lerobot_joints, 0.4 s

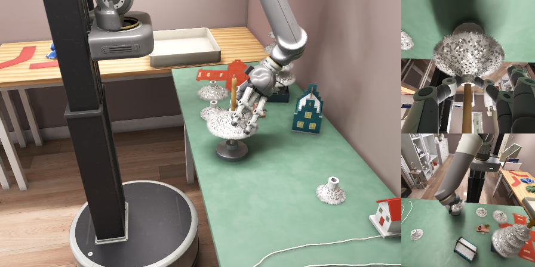R joints 4 57 -24 96 -16 76 41, 412 -214 178, -62 -1 -79, 0 -100 1, 24, tips 0 -25 175, 30 95 177, 0 22 178, -30 105 172. Torso joints 899. Camera 147 -1252 793, 12 83 -55, 99 -15 -2
{"j1.pos": 4.1, "j2.pos": 57.3, "j3.pos": -23.5, "j4.pos": 96.4, "j5.pos": -16.1, "j6.pos": 76.3, "j7.pos": 41.3, "grip.pos": 16, "thumb_x.pos": 0.0, "thumb_y.pos": -25.3, "thumb_z.pos": 175.4, "index_x.pos": 30.3, "index_y.pos": 94.9, "index_z.pos": 176.5, "middle_x.pos": 0.0, "middle_y.pos": 22.4, "middle_z.pos": 178.0, "ring_x.pos": -30.3, "ring_y.pos": 104.9, "ring_z.pos": 172.3, "t1.pos": 898.8}

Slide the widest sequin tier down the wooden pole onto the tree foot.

{"j1.pos": 5.3, "j2.pos": 64.3, "j3.pos": -21.9, "j4.pos": 93.2, "j5.pos": -12.6, "j6.pos": 71.1, "j7.pos": 43.6, "grip.pos": 6, "thumb_x.pos": 0.0, "thumb_y.pos": -18.0, "thumb_z.pos": 173.5, "index_x.pos": 30.3, "index_y.pos": 94.5, "index_z.pos": 176.7, "middle_x.pos": 0.0, "middle_y.pos": 11.0, "middle_z.pos": 174.6, "ring_x.pos": -30.3, "ring_y.pos": 108.0, "ring_z.pos": 170.1, "t1.pos": 898.9}
